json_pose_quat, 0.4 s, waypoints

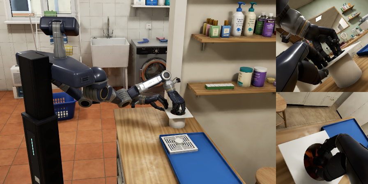R 594 -382 88, 0 0 -100, -13 -99 0, 31, tips 16 22 125, 24 68 126, 6 68 126, -10 42 58, -22 41 52. L 580 -292 90, 32 -76 -57, -22 53 -82, 5, tips 16 -36 124, 22 -55 125, 4 -57 125, -12 -51 122, -28 -53 109. Base. Camera -729 -1178 815, 71 60 -37, 65 -76 2
{"right": {"position": [0.594, -0.382, 0.088], "rotation": [0.001, -0.998, 0.065, 0.001], "gripper": 0.031, "thumb": [0.016, 0.022, 0.125], "index": [0.024, 0.068, 0.126], "middle": [0.006, 0.068, 0.126], "ring": [-0.010, 0.042, 0.058], "little": [-0.022, 0.041, 0.052]}, "left": {"position": [0.580, -0.292, 0.090], "rotation": [0.092, -0.172, 0.870, -0.454], "gripper": 0.005, "thumb": [0.016, -0.036, 0.124], "index": [0.022, -0.055, 0.125], "middle": [0.004, -0.057, 0.125], "ring": [-0.012, -0.051, 0.122], "little": [-0.028, -0.053, 0.109]}, "base": [0.000, 0.000, 0.000]}

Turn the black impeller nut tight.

{"right": {"rotation": [0.003, -0.939, -0.345, 0.002], "gripper": 0.034, "thumb": [0.015, 0.022, 0.125], "index": [0.024, 0.072, 0.126], "middle": [0.006, 0.071, 0.126], "ring": [-0.010, 0.041, 0.063], "little": [-0.021, 0.040, 0.057]}, "left": {"position": [0.581, -0.293, 0.088], "rotation": [0.089, -0.175, 0.869, -0.454], "gripper": 0.000, "thumb": [0.018, -0.052, 0.118], "index": [0.021, -0.049, 0.123], "middle": [0.005, -0.047, 0.120]}, "base": [0.000, 0.000, 0.001]}
